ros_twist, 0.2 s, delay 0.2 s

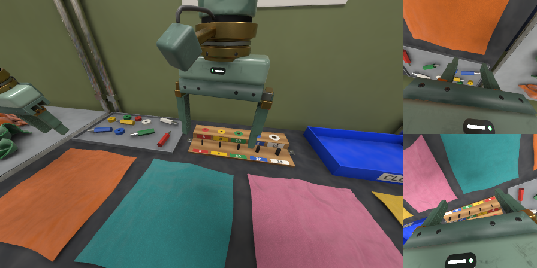R 482 72 178, 0 0 -100, 0 100 0, 110. L 436 520 113, 26 1 -97, -16 99 -3, 52. Base. Head 20 36. Camera 286 30 317, 76 28 -58, 34 -94 0

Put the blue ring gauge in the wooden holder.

right_twist: {linear: {x: 0.000, y: 0.000, z: 0.000}, angular: {x: 0.00, y: 0.00, z: 0.00}}
right_gripper: {position: 0.110}
left_twist: {linear: {x: -0.003, y: -0.001, z: 0.002}, angular: {x: 0.02, y: -0.01, z: 0.02}}
left_gripper: {position: 0.052}
cmd_vel: {linear: {x: 0.000, y: 0.000}, angular: {z: 0.00}}
head: {pan: 0.00, tilt: 0.00}
